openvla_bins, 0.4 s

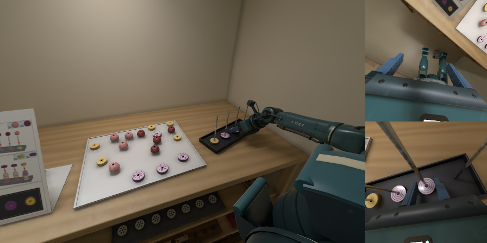R 264 38 765, -39 30 87, 84 -28 46, 42. L -363 83 112, 0 86 51, 75 -34 56, 110. Base. Head -41 31. Camera 452, 0 -86 -51

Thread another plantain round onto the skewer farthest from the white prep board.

128 128 128 128 128 128 124 128 128 128 128 128 128 255 128 128 128 128 128
